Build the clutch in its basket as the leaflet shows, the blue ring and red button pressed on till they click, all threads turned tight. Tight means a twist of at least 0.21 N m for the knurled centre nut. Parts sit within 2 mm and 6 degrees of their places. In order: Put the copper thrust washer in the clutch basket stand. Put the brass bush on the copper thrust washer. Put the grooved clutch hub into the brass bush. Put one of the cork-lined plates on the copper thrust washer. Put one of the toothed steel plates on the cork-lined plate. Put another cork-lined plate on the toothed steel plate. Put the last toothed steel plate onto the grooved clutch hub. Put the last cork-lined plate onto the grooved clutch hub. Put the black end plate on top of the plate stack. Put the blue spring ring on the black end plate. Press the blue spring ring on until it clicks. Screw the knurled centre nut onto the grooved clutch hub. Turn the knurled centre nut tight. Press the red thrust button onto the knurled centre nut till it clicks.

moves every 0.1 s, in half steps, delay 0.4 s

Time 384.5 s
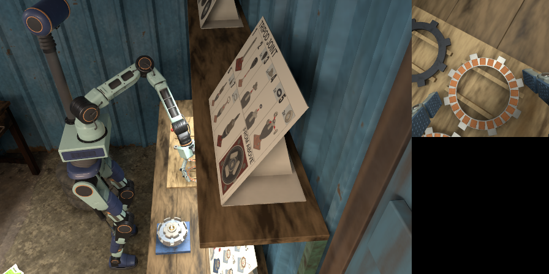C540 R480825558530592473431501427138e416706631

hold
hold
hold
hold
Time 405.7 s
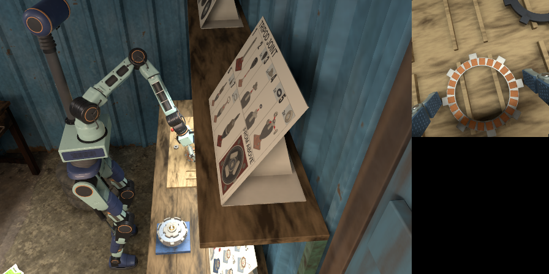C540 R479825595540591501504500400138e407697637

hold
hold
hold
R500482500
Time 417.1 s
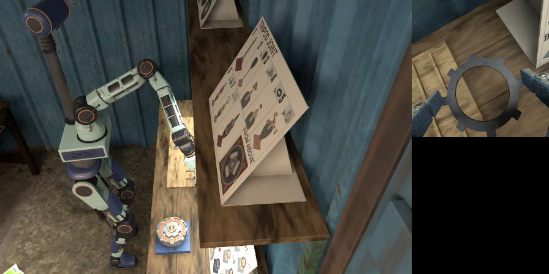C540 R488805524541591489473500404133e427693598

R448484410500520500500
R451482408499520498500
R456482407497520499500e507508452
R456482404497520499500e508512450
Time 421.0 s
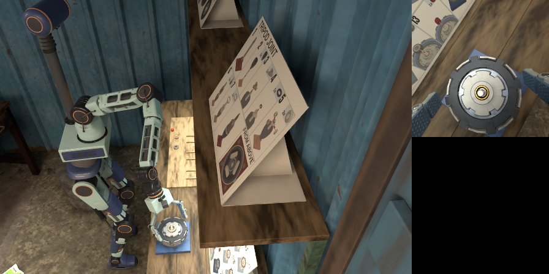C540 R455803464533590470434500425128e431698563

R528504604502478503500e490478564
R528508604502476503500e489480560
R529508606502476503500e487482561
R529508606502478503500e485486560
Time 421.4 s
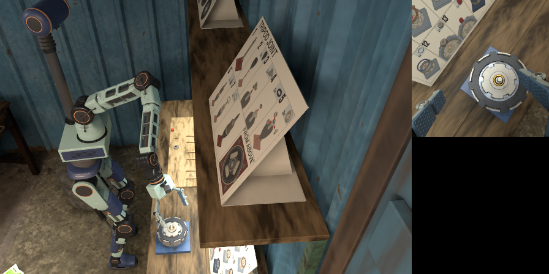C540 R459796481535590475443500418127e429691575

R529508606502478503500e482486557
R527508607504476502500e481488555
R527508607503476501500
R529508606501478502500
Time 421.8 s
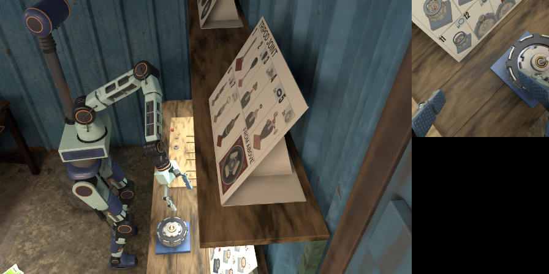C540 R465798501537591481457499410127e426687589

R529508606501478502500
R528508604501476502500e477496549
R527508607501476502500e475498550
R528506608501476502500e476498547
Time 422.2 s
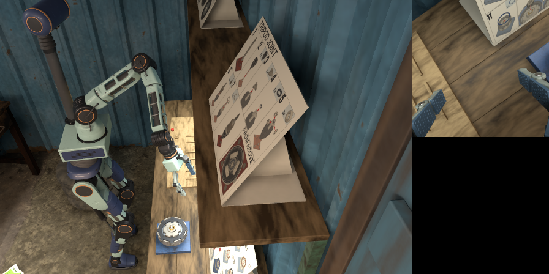C540 R471799524538592489473500404127e421684602

R529506606502476499500e477498541
R528508604502478499500e478500539
R529508606500478500500e478502539
R529506606500478500500e479504538
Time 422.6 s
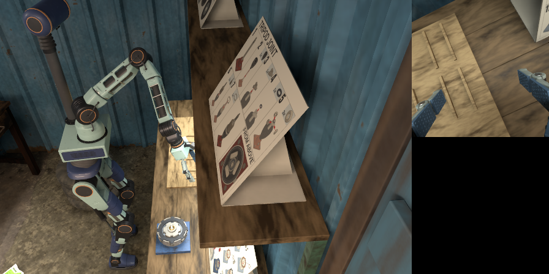C540 R478801547538592496490499400127e416683613

R526508605502478499500e481506534
R528508604502476499500e484508530
R528508604502476499500e485512529
R528506604501478497500e485512529
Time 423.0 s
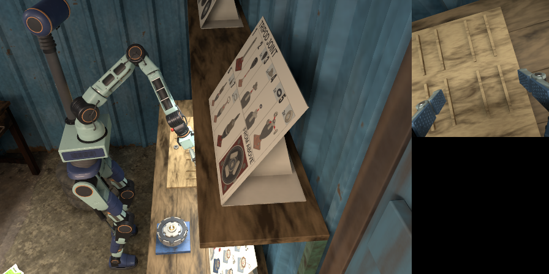C540 R485803573538592503509499400127e411684622

R528506608502476496500e487514528
R527506607502476496500
R528508604502478499500
R527506607502478499500
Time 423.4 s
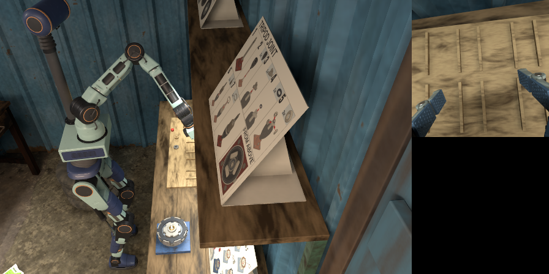C540 R491804593538592509525500403127e407686629

R527506607502478496500
R527508607504476495500e498530523
R527506607502476496500
R528506604502478496500
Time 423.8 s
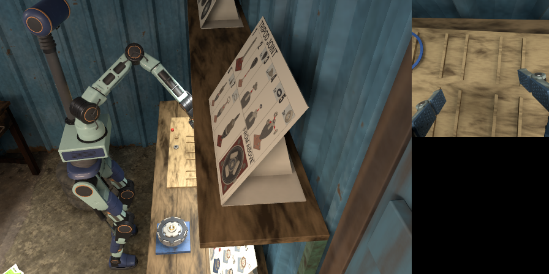C540 R497806616537591517541500409127e406691634

R529506606505478497500
R528508604505478497500
R526510605504476495500
R521522587502480496500
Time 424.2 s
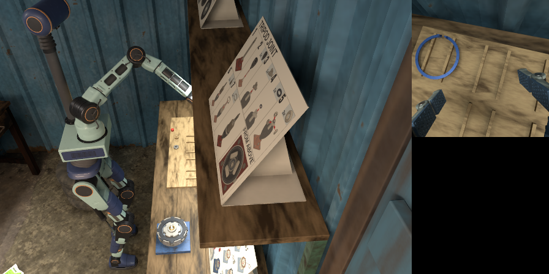C540 R503807640535591524557500418127e406698639

R520536566503486498500
R513544537503492498500
R504538514
R501520502
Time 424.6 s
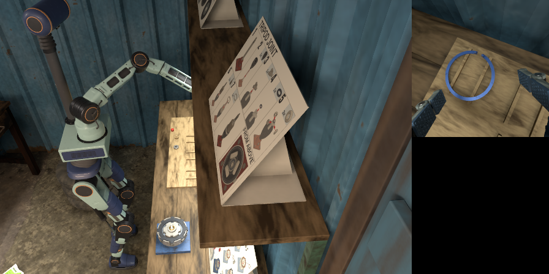C540 R510811664532589532571500430127e409708640

hold
R501502497
hold
hold
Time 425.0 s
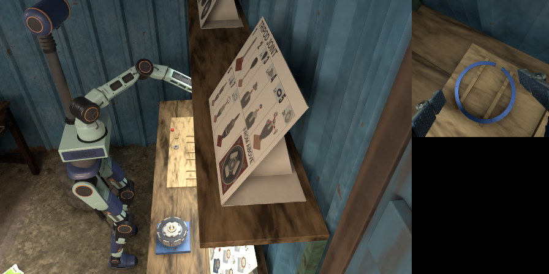C540 R511818669531589534574500432127e412715640

hold
R500510500
R502520499
R502524499
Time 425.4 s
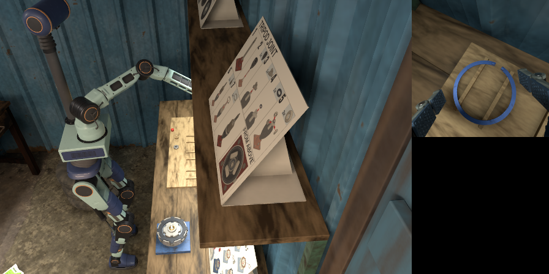C540 R511818669532589534573500432127e412715640

R502518499
R499512498
hold
R500500500
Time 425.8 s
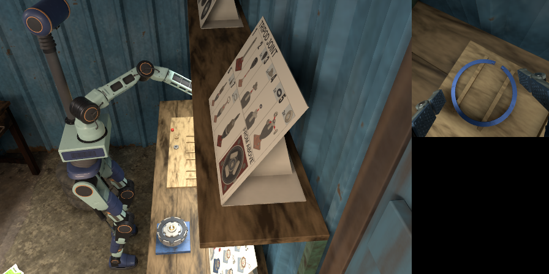C540 R512822669531589534573500432127e413717640

R500498500500500500476
R500500500
hold
hold
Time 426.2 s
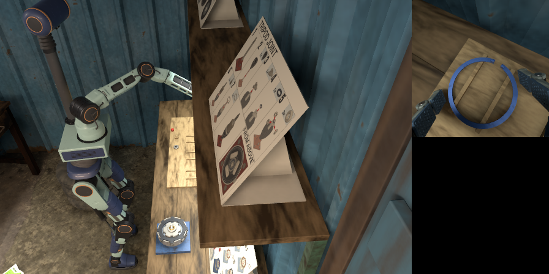C540 R512823669532588534573500432127e413718639

hold
hold
hold
hold
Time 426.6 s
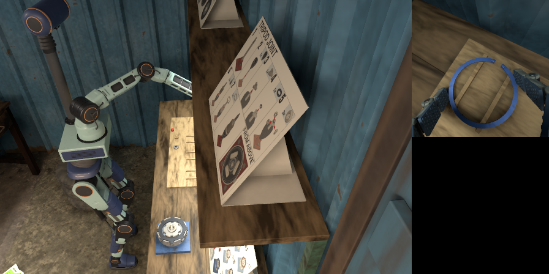C540 R512823669532588534573500432116e413718639

R500482500
R499462498
R497444488500504500500
R493442471500508500500
R485454441498512501500e479448502
R478472416498518504500e480452499
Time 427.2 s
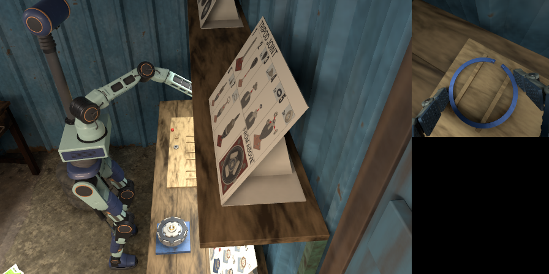C540 R512820669532588534573500432116e412715640

R475486404498520504500
R475492399498522504500
R474492398498522504500
R474492398498522504500
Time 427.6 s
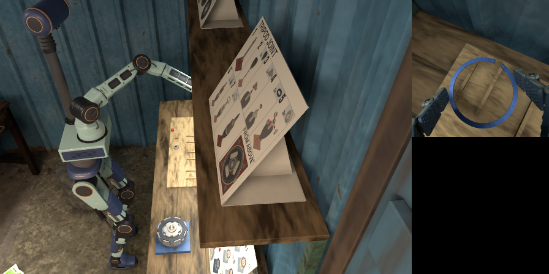C540 R509810659534589532568500427116e408703640

R475492397495522503500e496472486
R475492397495522503500e497476488
R472492399498522504500e501476483
R472492399499522503500e503478479
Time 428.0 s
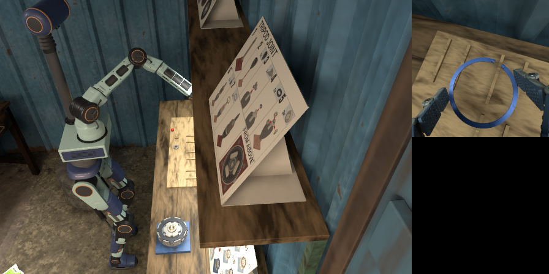C540 R503808638537589525555501416116e406694636

R474492398499522503500
R475490399498522504500
R474490395498522504500
R474492398498522501500e512488475
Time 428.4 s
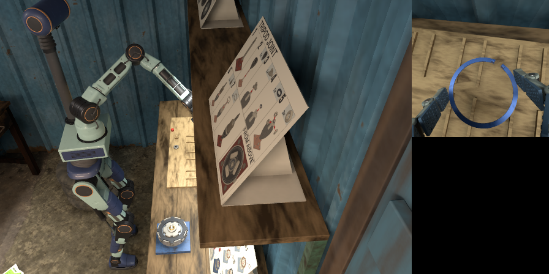C540 R496806615539591517540500408116e406688632

R473492401498522501500e512490475
R472492396498522501500e515490471
R472492396499522503500e517492467
R475490399501522502500e519494466
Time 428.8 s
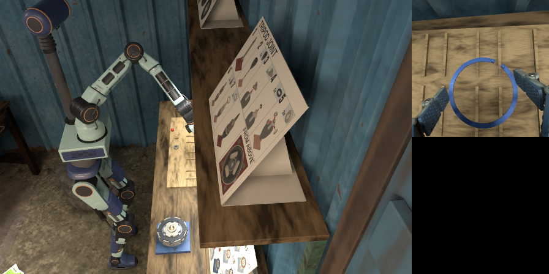C540 R490804593540591510524501403116e408684626

R472490396498522501500e520496465
R474492398498522501500e520498465
R472492399500522500500e521500462
R472492399499522498500
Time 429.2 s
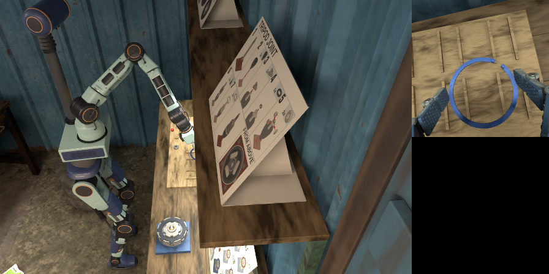C540 R483802567540592503505501400116e412682619

R474490398497522499500
R474490398497522499500
R472492396499522498500
R472492399499522498500e524510453
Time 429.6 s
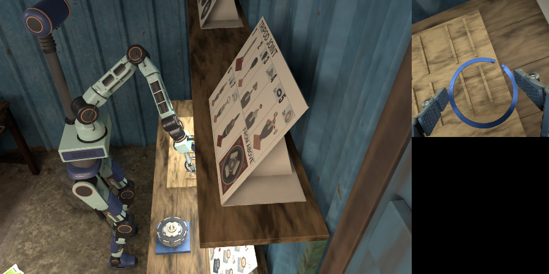C540 R477800545540591496489501401116e416682610

R474490398499524498500e524514453
R475490399499522498500e519512449
R472490396499522498500e519512445
R471492397498522497500e519514445
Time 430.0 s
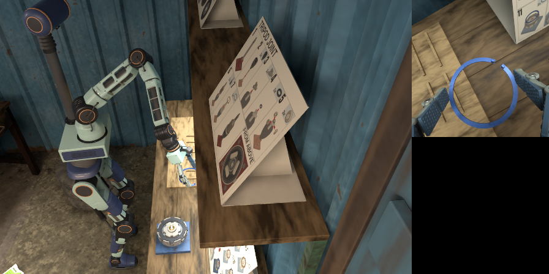C540 R470798522540591489472500404116e421683599

R474490398498522497500
R473490401496522498500
R471490397496524498500
R474492398497524495500
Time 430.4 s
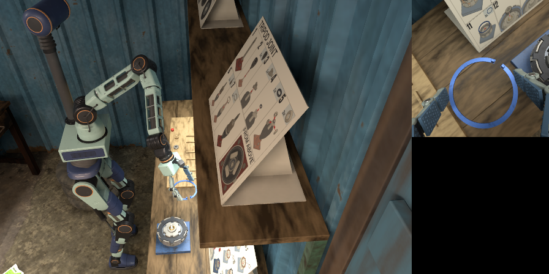C540 R465796503539591483458500409116e425685587

R475498399497522495500e511526440
R475508411496518498500e511532447
R484528439496512498500e510534457
R491546468499508498500e512536471
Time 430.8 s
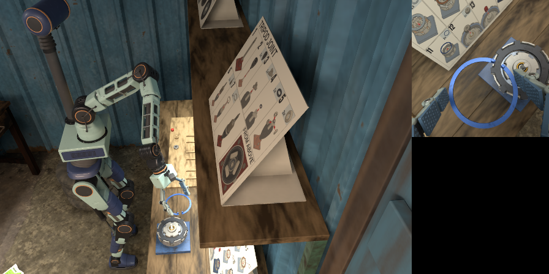C540 R459794481537590475443500418116e428688573

R496548486
R501536497
R498520501
R499506503
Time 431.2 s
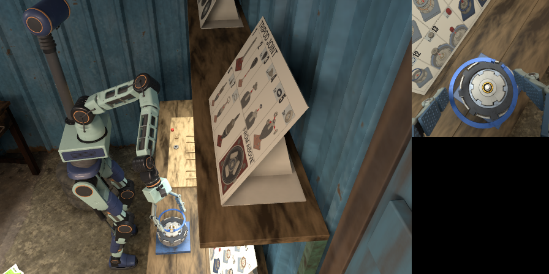C540 R454798464535589469434500425116e430696563

hold
hold
R501506502
R502512503
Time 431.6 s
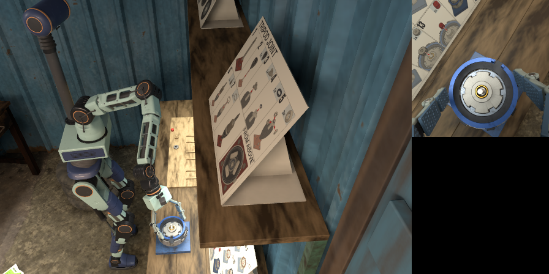C540 R454805463535588469433500426116e431699562

R503516501
R502514499
R499510498
hold
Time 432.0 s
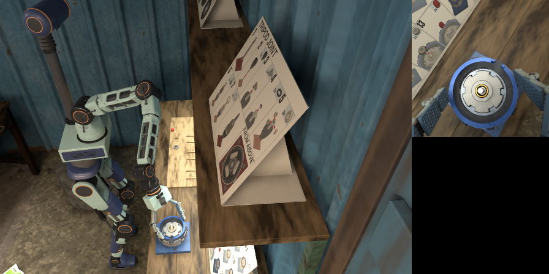C540 R454806464535588469433500425116e431700562

hold
R501504502500500500510
R501504502500500500507
hold
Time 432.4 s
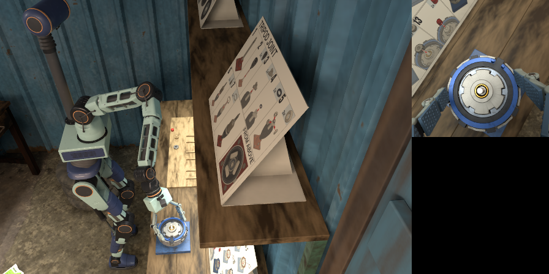C540 R454808463535588469433500426116e432701561

hold
hold
hold
R500486500
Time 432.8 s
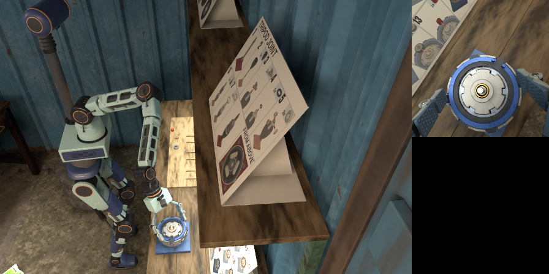C540 R454809464535588469433500426123e432701561

R500474500500500500477
R498478501
R497494499
R499510498
R499518498
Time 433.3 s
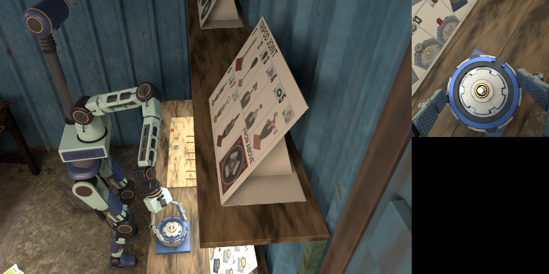C540 R454806464535588469433500425121e431699562

R500518500
R500524500
R500530500499500503500
R501536502
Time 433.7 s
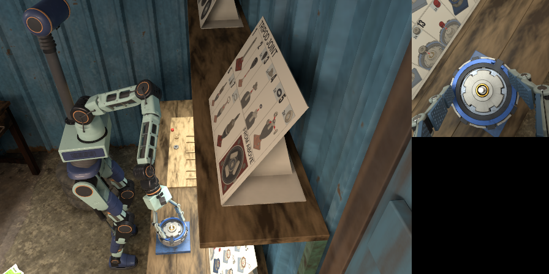C540 R454806464535588469433500426100e431699561

R500534500
R500534500
hold
hold
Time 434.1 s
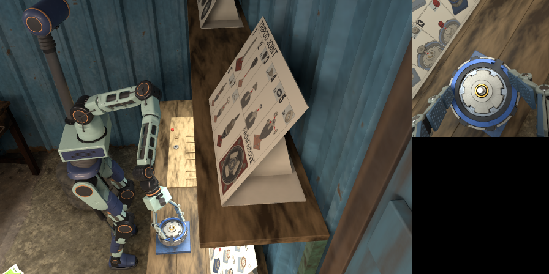C540 R454807464536588468433500426103e431700561

R500518500
R500504500502500503519
R502500499
R502500499498500501500
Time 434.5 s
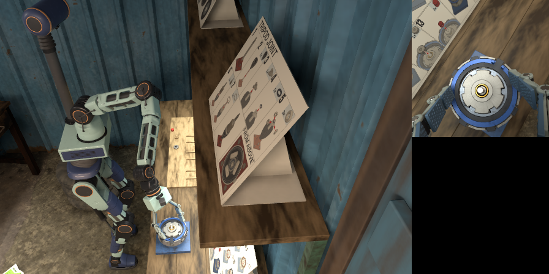C540 R454807464536588468433500426103e431700561

R502506499
R500514500
R500512500
hold
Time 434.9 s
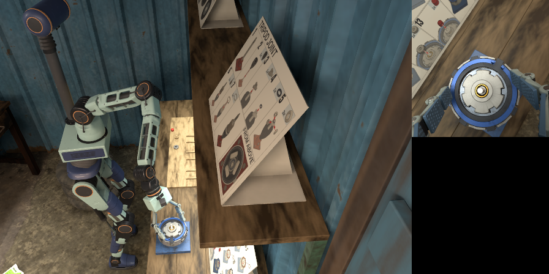C540 R454807463535589469433500426120e431699561

hold
R500500500500500500480
hold
hold
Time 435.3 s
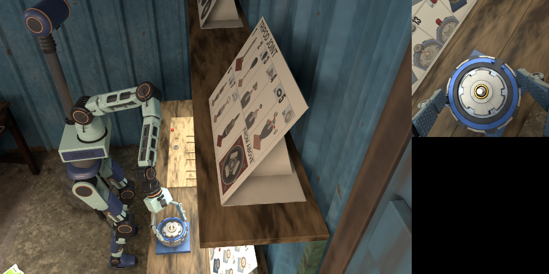C540 R454809463535588468433500426124e431701561

hold
hold
hold
hold
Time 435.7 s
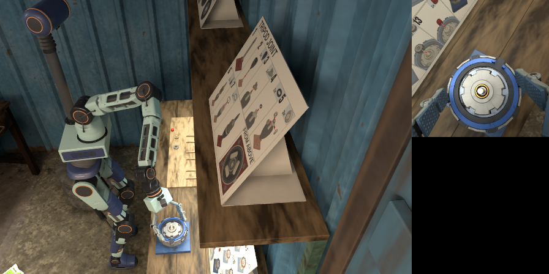C540 R454808463535588469433500426116e431700561

hold
R502502499
R502500499
R502496499
R502494499e503502508
R502492499
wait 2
R502492499500502500510
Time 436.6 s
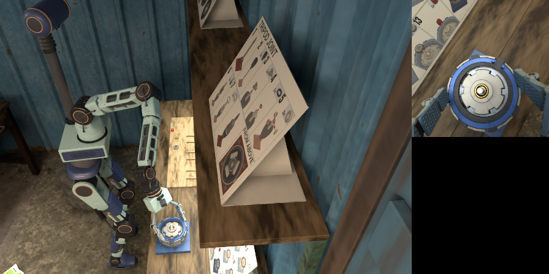C540 R454808463535588469433500426115e431700561

R502492499500502500507
hold
hold
hold
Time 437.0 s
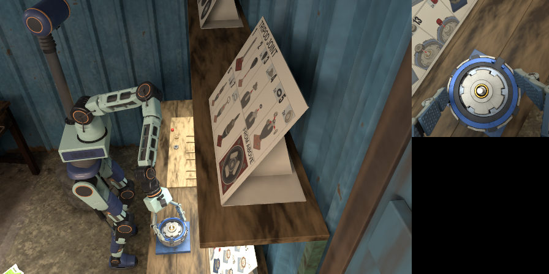C540 R454808463535589469433500426116e432701561

hold
R498482501
R499462506500498500460
R498446523501494502460
R498446544502490503460
